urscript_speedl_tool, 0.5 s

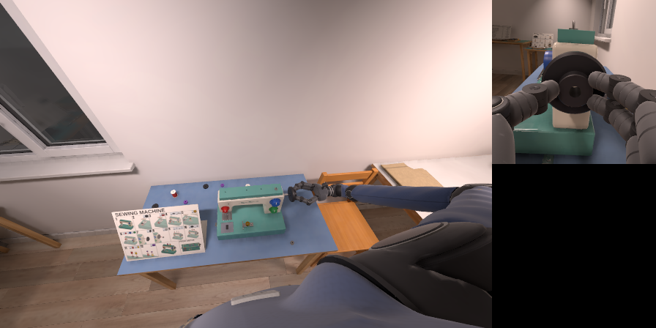R 292 803 551, -100 0 -9, -9 0 100, 33, tips 0 -29 176, 15 26 178, -15 27 178. Base. Head -20 45. Camera 1745, 0 71 70, 100 1 0

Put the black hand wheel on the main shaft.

speedl(in_tool([-0.001, -0.001, 0.017, 0.00, 0.00, 0.00]), a=5)
rq_move(224)
set_thumb([0.000, 0.000, 0.000])
set_index([0.000, 0.000, 0.000])
set_middle([0.000, 0.000, 0.000])
set_base([0.000, 0.000, 0.000])
set_head([0.00, 0.00])
